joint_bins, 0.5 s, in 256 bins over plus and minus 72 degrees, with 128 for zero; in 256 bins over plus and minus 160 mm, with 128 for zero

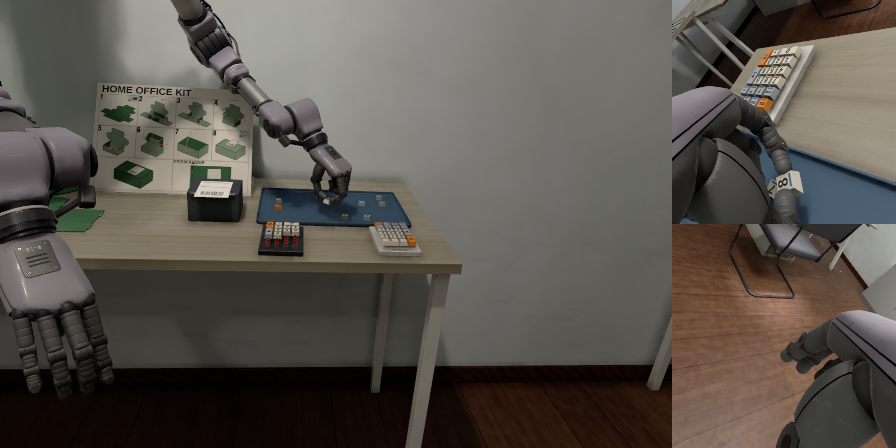R joints 22 -13 63 -16 -49 8, 611 -158 93, 0 0 -100, 100 0 0, 96, tips 15 -12 123, 26 105 124, 5 106 125, -16 106 122, -40 102 103. L joints -27 39 91 22 -29 26, 328 525 49, 0 0 -100, -98 -22 0, 3, tips 15 -32 108, 22 -58 110, 5 -43 70, -11 -40 63, -27 -38 57. Torso joints 612. Base. Camera 1139 -298 460, -64 67 -38, 70 71 6

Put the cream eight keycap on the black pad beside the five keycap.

128 128 128 128 128 128 255 128 128 128 128 128 128 128 128 128 128 128 128 128 128 128 141 134 127 205 105 14 1 128 128 128 128 128 128 128 128 128 128 128 128 128 128 128 128 128 128 128
